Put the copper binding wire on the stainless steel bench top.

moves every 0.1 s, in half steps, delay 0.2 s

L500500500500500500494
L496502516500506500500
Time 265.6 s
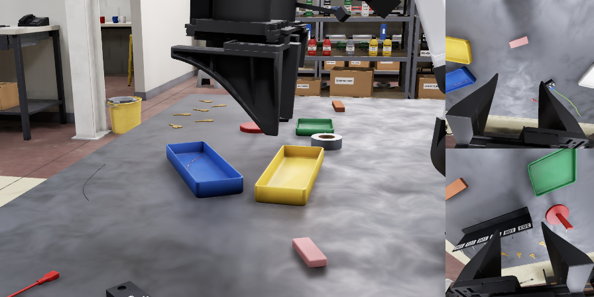C515 R540537558500600499464499407075 L511530389499600501466500406075

L486508540500516500490
L474514575500528500500
L460522606498540501489
L450528629499546503500
L442532640499550503490
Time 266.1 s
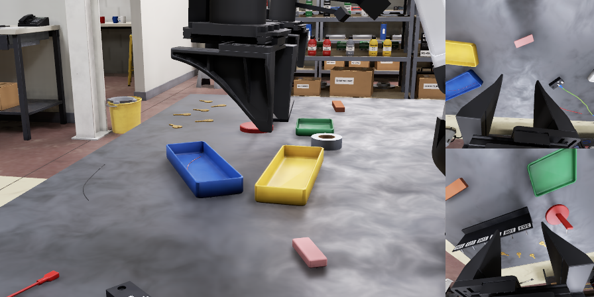C515 R540537558500600499464499407075 L510531395501600501456501410049

L440534643500550504500
L439534646500552504489
L442536644499552505500
L443540641498556504490
L445546636498558504500
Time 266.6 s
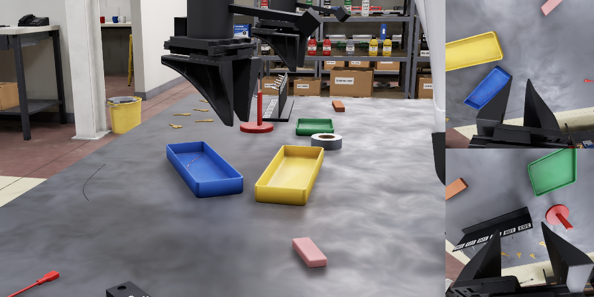C515 R540537558500600499464499407075 L500536422502600500429501430027

L445550633498560501500
L448556630498560501500
L451562628498560501500
L463564604496550500500
L476562574
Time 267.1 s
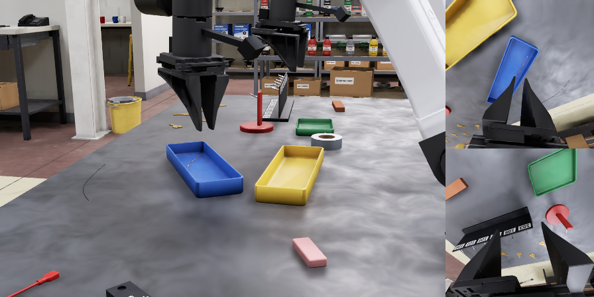C515 R540537558500600499464499407075 L489545449500600500409500458017

L488548539
L494530513
hold
hold
L496504500498506501500
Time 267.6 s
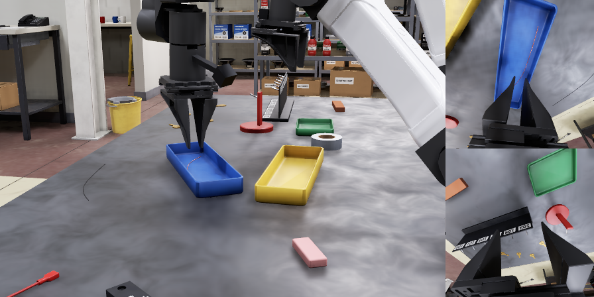C515 R540537558501600499464499407075 L486555461500600499403500474017

L493506508497516499500
L489512518497530499500
L486522524496542498500
L489532525495548499500
L490540519495542499500
L493544508495532499500
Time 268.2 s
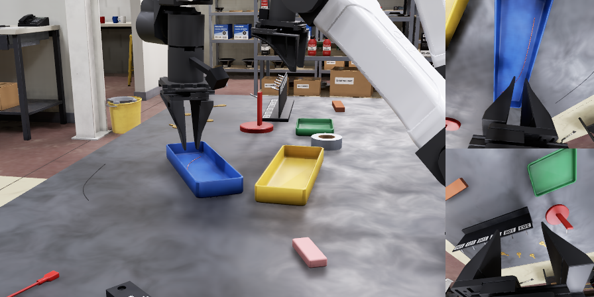C515 R540537558500600499464499407075 L484556464500600499402500482017

L491540505
L492534502
L490528503
L491522505
hold
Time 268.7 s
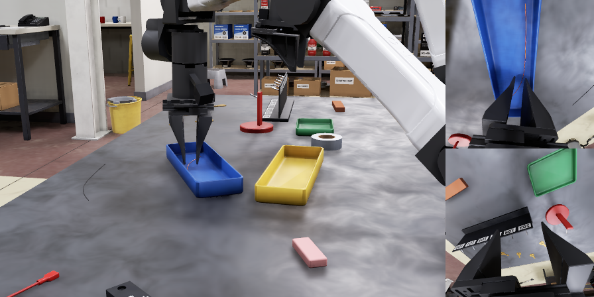C515 R540537558500600499464499407075 L484563466502600496400502500017

hold
hold
L495508503501502502483
hold
hold
hold
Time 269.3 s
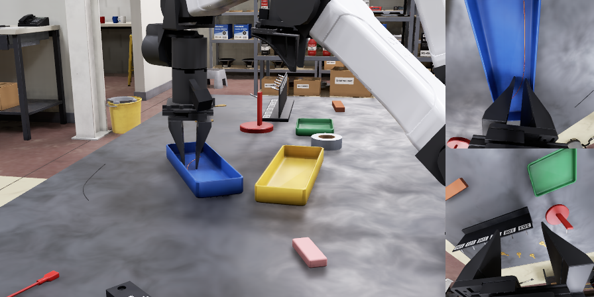C515 R540537558500600499464499407075 L484565466501600496400501500011

L494500506
L494486506
L492460507502502503500
L492430502505502504500
L493418488505502504500
L490420471503502505500
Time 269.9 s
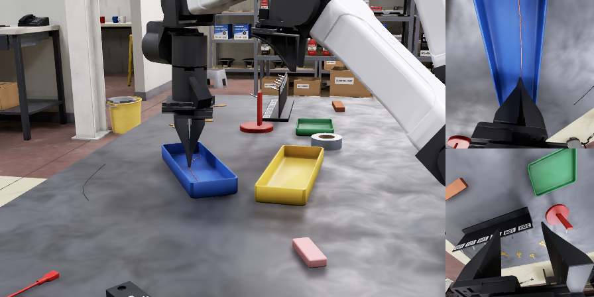C515 R540537558500600499464499407075 L483563467500600497400500501000

L491436464
hold
L494478482
L498490489
hold
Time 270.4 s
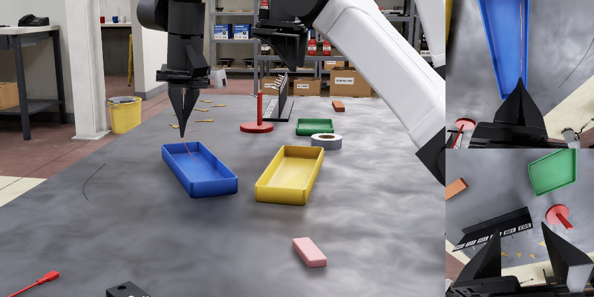C515 R540537558500600499464499407075 L480550465496600501400496500000

hold
L485490478502500503500
L470486460503498505500
L447484436503494505500
L430486423503492505500
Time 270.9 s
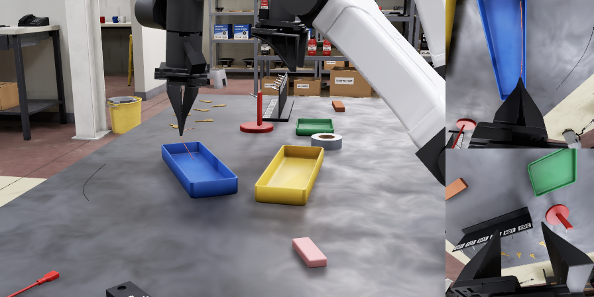C515 R540537558500600499464499407075 L480550463497600500400497500000

L420498417503492505500
L420516414501494502500
L434546430497494495500
L449574448495496491500
L469588474494498490500
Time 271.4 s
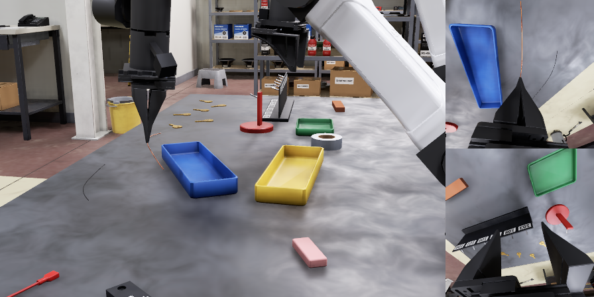C515 R540537558500600499464499407075 L468549447495600500400495491000

L485580490495500491500
L491562501
L493548504
L494534506
L492526507
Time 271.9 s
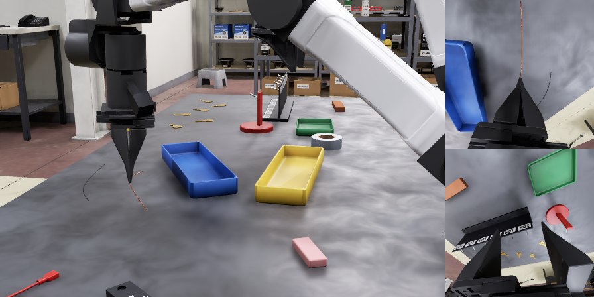C515 R540537558500600499464499407075 L464562441502600496401501489000

hold
hold
hold
hold
L498506501500502500510
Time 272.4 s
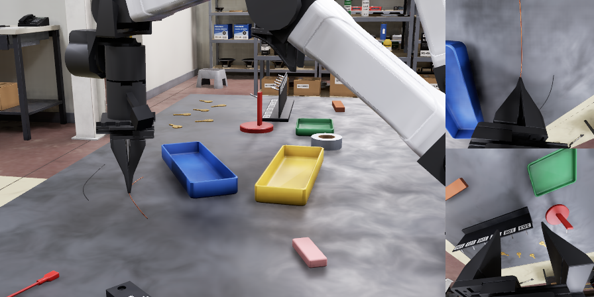C515 R540537558500600499464499407075 L463565442501600497401500489000

L498506501499502498507
hold
hold
L498504501500502500514
hold
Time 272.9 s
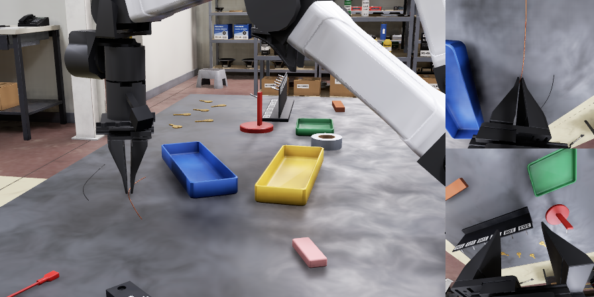C515 R540537558500600499464499407075 L463566442501600496401501489004

hold
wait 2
L504490500
L504470500501502497517
L506434499504502502500
L511404496506502506521
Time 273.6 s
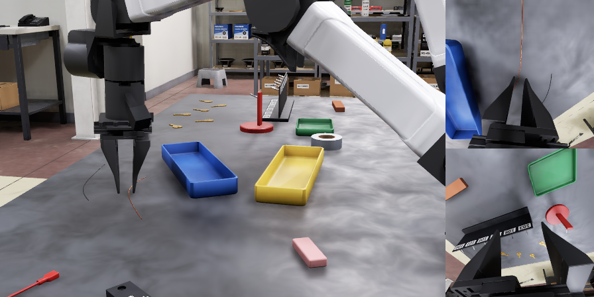C515 R540537558500600499464499407075 L462565442500600496401499489019

L517380490509502511500
L523376487510502513500
L526396485509502511500
L526422485506502506500
L520454491504502502500
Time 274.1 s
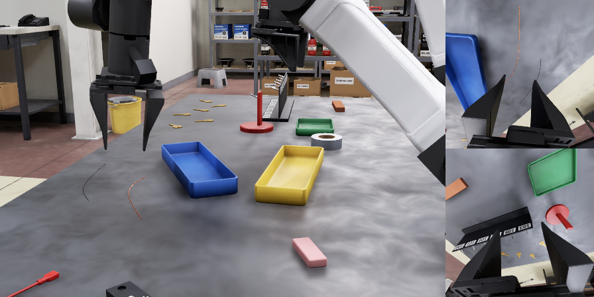C515 R540537558500600499464499407075 L463547442492600502401492489050

L513476495
hold
hold
hold
hold
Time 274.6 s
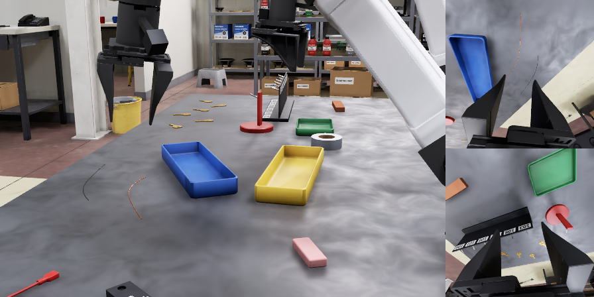C515 R540537558500600499464499407075 L466540440490599503401490489050

hold
hold
hold
hold
hold
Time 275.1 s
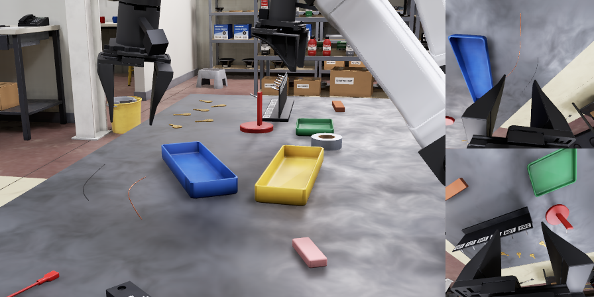C515 R540537558500600499464499407075 L466540440490599503401490489050

hold
hold
hold
hold
hold
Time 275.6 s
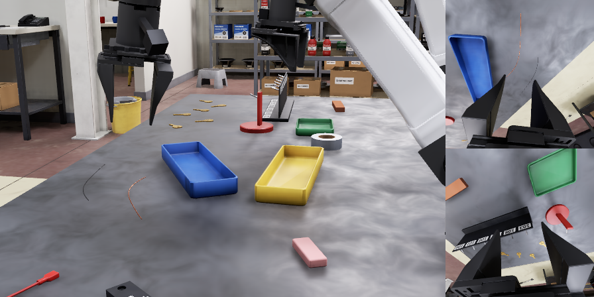C515 R540537558500600499464499407075 L466540440490599503401490489050

done
